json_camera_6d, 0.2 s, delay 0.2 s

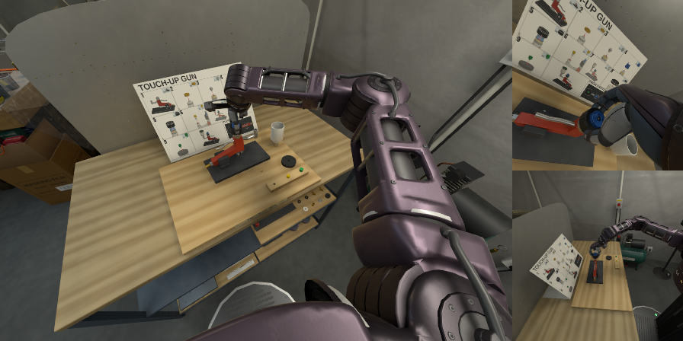R -68 -146 570, 0 64 77, -23 -75 63, 34, tips 11 15 104, 21 62 105, 5 62 105, -8 36 47, -18 35 42. Base. Camera 1380, 0 -64 -77
{"arm": {"position": [-0.068, -0.146, 0.570], "rotation": [-0.973, 0.179, -0.145, -0.231, -0.746, 0.625], "gripper": 0.034, "thumb": [0.011, 0.015, 0.104], "index": [0.021, 0.062, 0.105], "middle": [0.005, 0.062, 0.105], "ring": [-0.008, 0.036, 0.047], "little": [-0.018, 0.035, 0.042]}, "base": [0.000, 0.000, 0.000]}

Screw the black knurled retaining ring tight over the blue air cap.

{"arm": {"position": [-0.067, -0.146, 0.571], "rotation": [-0.821, -0.432, 0.373, 0.571, -0.629, 0.528], "gripper": 0.020, "thumb": [0.013, 0.029, 0.101], "index": [0.020, 0.056, 0.104], "middle": [0.005, 0.055, 0.104], "ring": [-0.009, 0.036, 0.047], "little": [-0.018, 0.035, 0.042]}, "base": [0.000, 0.000, 0.000]}
